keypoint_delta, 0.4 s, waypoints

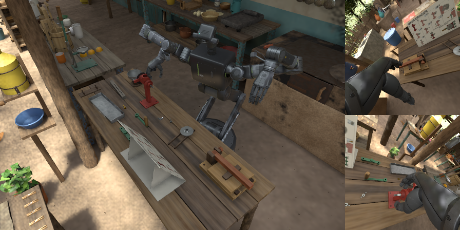R -156 868 1347, 0 100 0, -99 0 -11, 48, tips 15 15 124, 23 78 125, 6 78 125, -10 40 66, -21 39 59. L 398 774 983, 0 100 0, 62 0 78, 96, tips 15 12 123, 21 -106 124, 4 -106 125, -13 -107 122, -28 -104 102. Base. Camera 1171, -3 67 74, 100 5 0

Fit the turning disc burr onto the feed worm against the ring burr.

R585581396497501499506501500t500500500i500500500m500500500r500501500l500500500 L501500499t500500500
